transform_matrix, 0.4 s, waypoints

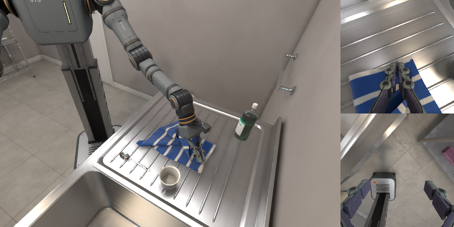R 642 -216 165, 0 0 -100, 0 -100 0, 106. L 712 473 28, 55 22 -81, 38 -93 0, 3. Camera 1059 226 601, -71 24 -67, 28 96 5
right matrix: 1.000 0.000 -0.003 0.642 0.000 -1.000 -0.001 -0.216 -0.003 0.001 -1.000 0.165; gripper: 0.106
left matrix: 0.747 0.375 0.549 0.712 0.303 -0.927 0.221 0.473 0.592 0.001 -0.806 0.028; gripper: 0.003

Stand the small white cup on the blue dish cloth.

right matrix: 1.000 0.000 -0.001 0.641 0.000 -1.000 0.000 -0.216 -0.001 0.000 -1.000 0.166
left matrix: 0.735 0.341 0.586 0.711 0.270 -0.940 0.209 0.435 0.622 0.004 -0.783 0.076; gripper: 0.050
